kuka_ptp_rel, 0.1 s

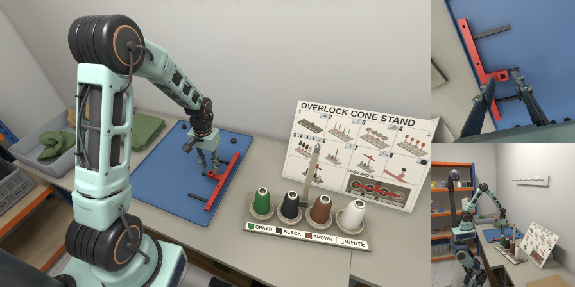R joints 3 28 -4 118 4 33 -1, 450 -48 74, 0 0 -100, 15 99 0, 40. Torso joints 352. Base. Camera -94 -318 757, 67 29 -68, 29 -95 -11

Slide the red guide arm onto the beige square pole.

PTP_REL {A1 0.14, A2 0.96, A3 0.11, A4 0.06, A5 0.11, A6 -1.02, A7 -0.15}
